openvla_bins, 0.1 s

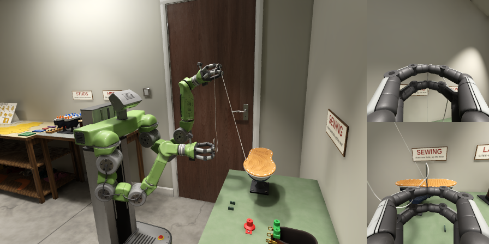R 156 144 1092, 96 2 -27, -27 25 -93, 0, tips 18 -7 130, 18 5 131, -18 6 130, -18 -6 130. L 189 -276 1148, 68 -25 -69, -70 5 -71, 0, tips 18 6 132, 18 -5 133, -18 -5 133, -18 5 133. Base. Camera 1444, -5 -97 -24

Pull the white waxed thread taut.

128 128 128 128 128 128 0 128 128 128 128 128 128 128 128 128 128 128 128 129 145 137 141 124 137 1 128 128 128 128 128 128 128 128 128 128 128 128 128 128 128
